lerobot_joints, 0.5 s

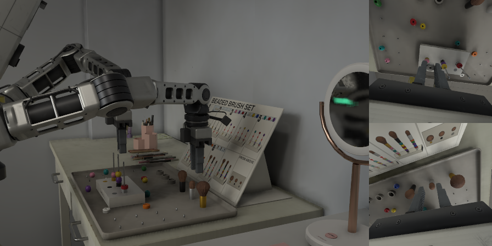R joints 107 5 -118 44 -59 85 31, 591 -93 847, 0 0 -100, 2 -100 0, 29. L joints 126 20 -115 102 -58 75 -109, 400 50 885, 1 0 -100, 3 -100 0, 19. Torso joints 241. Base. Camera 227 -1116 1147, 30 94 -16, 95 -30 0
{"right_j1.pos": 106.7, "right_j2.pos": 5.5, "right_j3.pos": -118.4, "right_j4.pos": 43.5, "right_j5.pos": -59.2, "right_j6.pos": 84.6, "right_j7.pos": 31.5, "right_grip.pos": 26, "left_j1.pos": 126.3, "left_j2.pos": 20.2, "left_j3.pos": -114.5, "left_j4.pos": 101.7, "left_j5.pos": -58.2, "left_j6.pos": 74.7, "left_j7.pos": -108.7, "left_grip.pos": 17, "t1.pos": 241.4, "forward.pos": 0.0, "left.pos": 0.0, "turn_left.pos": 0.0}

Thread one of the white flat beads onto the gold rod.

{"right_j1.pos": 106.8, "right_j2.pos": 5.5, "right_j3.pos": -118.5, "right_j4.pos": 43.7, "right_j5.pos": -59.2, "right_j6.pos": 84.5, "right_j7.pos": 31.6, "right_grip.pos": 26, "left_j1.pos": 128.9, "left_j2.pos": 22.5, "left_j3.pos": -114.0, "left_j4.pos": 107.3, "left_j5.pos": -56.9, "left_j6.pos": 74.5, "left_j7.pos": -101.6, "left_grip.pos": 11, "t1.pos": 241.3, "forward.pos": -0.2, "left.pos": 0.0, "turn_left.pos": 0.0}
